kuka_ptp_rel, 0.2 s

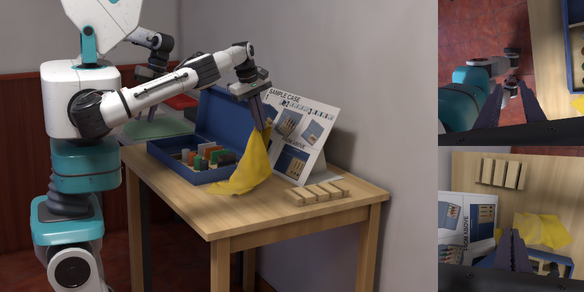R joints 109 -1 -103 54 -79 78 -45, 614 27 228, 29 5 -96, -94 -15 -30, 3. L joints 135 53 -115 127 -45 89 -15, 256 197 240, -29 -5 -96, 94 15 -30, 34. Torso joints 395. Base. Camera -71 -1671 744, 29 91 -31, 95 -30 0

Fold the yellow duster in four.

R: GRIP(0.5)
